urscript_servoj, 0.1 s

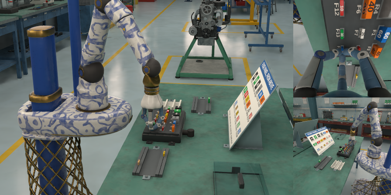R joints 41 17 13 129 -6 34 6, 363 -166 52, 1 0 -100, 87 -49 1, 0, tips 0 -8 144, 7 5 144, -6 4 143. Torso joints 526. Base. Camera 631 -1706 705, -18 93 -32, 98 18 -1
servoj([0.7114, 0.2950, 0.2280, 2.2490, -0.1038, 0.6009, 0.1071])
rq_move(255)
set_thumb([0.000, -0.008, 0.144])
set_index([0.007, 0.005, 0.144])
set_middle([-0.006, 0.004, 0.143])
set_torso([0.526])
set_base([0.000, 0.000, 0.0000])

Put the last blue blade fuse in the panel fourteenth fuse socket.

servoj([0.6998, 0.3155, 0.2237, 2.2550, -0.1140, 0.5770, 0.1230])
rq_move(220)
set_thumb([0.000, 0.012, 0.131])
set_index([-0.018, -0.011, 0.122])
set_middle([0.018, -0.011, 0.123])
set_torso([0.525])
set_base([0.000, 0.000, 0.0003])
